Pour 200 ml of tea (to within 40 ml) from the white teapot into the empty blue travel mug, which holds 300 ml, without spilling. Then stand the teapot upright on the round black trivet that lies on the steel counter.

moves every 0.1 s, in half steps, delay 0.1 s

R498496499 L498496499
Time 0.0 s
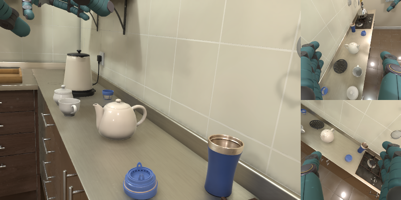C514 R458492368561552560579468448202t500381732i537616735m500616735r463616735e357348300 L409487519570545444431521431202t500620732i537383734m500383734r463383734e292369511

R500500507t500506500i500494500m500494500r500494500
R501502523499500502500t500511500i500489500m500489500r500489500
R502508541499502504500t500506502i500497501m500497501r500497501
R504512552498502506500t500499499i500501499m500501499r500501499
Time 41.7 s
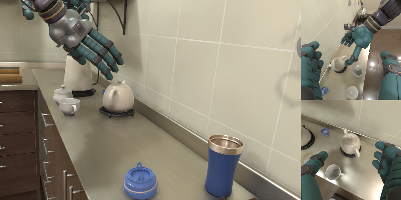C514 R450533504545569557578501437162t500404732i537593735m500594734r463594734e322405450 L409487519570545444431521431202t500620732i537383734m500383734r463383734e291369511

hold
hold
hold
hold
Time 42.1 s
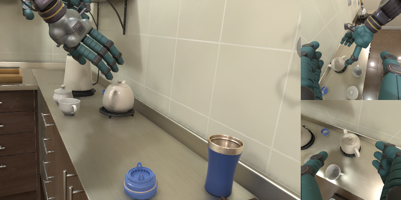C514 R450532504545569557578501437162t500404732i537593735m500594734r463594734e323404450 L409487519570545444431521431202t500620732i537383734m500383734r463383734e291369511

hold
hold
hold
hold
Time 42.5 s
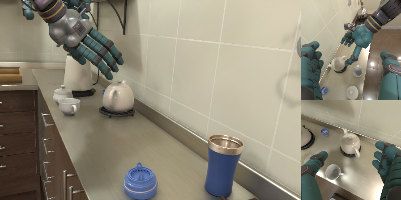C514 R450532504545569557578501437162t500404732i537593735m500594734r463594734e323404450 L409487519570545444431521431202t500620732i537383734m500383734r463383734e291369511

hold
hold
hold
hold
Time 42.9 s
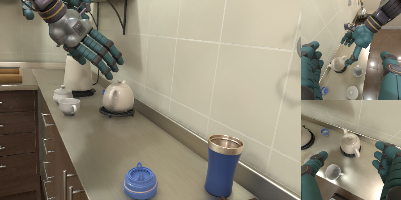C514 R450532504545569557578501437162t500404732i537593735m500594734r463594734e323404450 L409487519570545444431521431202t500620732i537383734m500383734r463383734e291369511

hold
hold
hold
hold
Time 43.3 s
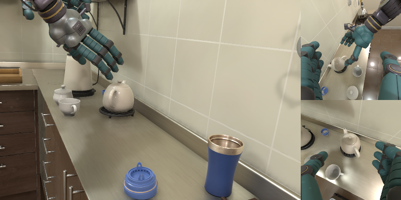C514 R450532504545569557578501437162t500404732i537593735m500594734r463594734e323404450 L409487519570545444431521431202t500620732i537383734m500383734r463383734e291369511

done
